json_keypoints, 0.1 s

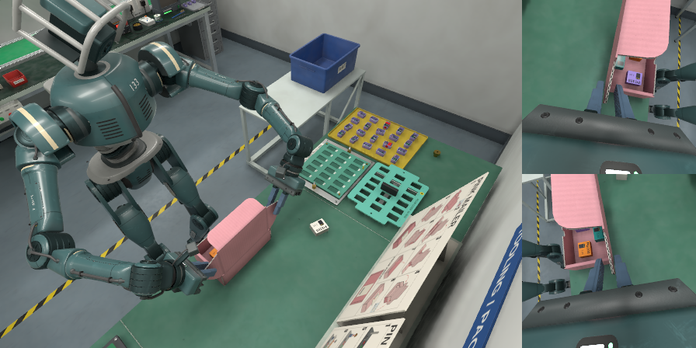R 579 -145 951, 6 63 -77, 100 -4 4, 20. L 592 120 947, 0 -64 -77, -100 4 -3, 20. Base. Camera 974 -324 1755, -46 49 -74, 77 64 -6
{"right": {"points": [571.8, -221.7, 1043.0, 558.4, -144.7, 949.7, 598.7, -146.3, 951.4]}, "left": {"points": [591.7, 196.6, 1039.5, 572.0, 120.5, 946.6, 611.9, 119.0, 948.0]}, "base": [0.0, 0.0, 0.000]}

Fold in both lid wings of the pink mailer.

{"right": {"points": [571.8, -221.4, 1043.1, 568.3, -144.9, 950.2, 588.6, -145.6, 951.0]}, "left": {"points": [591.5, 196.7, 1040.4, 582.0, 120.1, 948.0, 601.9, 119.4, 948.7]}, "base": [0.0, 0.1, 0.000]}
